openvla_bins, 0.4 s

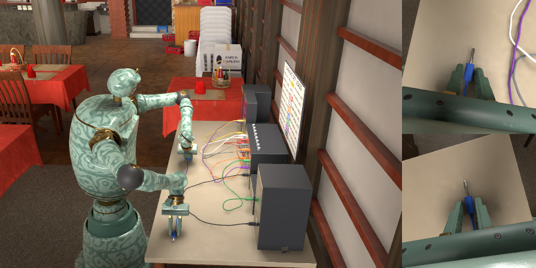R -110 411 1456, -4 100 -8, -100 -3 6, 23. L -73 138 2029, 3 57 82, 100 3 -6, 24. Base. Camera 1013, 0 -90 -43

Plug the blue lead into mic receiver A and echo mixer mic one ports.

128 128 128 128 128 128 1 128 128 128 128 130 128 0 128 128 128
